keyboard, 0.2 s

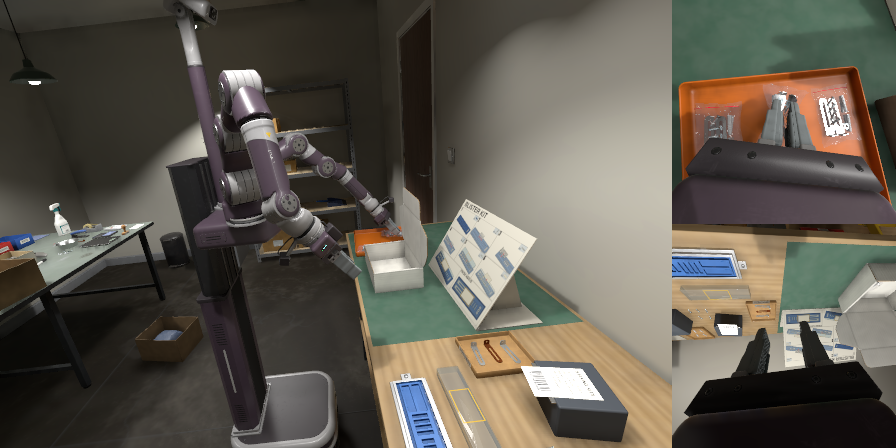R -4 343 683, 59 79 17, -28 0 96, 44. L 236 564 1464, 61 77 -19, -31 1 -95, 11. Base. Camera 618, -4 32 95, 99 11 0

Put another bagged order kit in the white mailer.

L> a16 r36 s9 x6
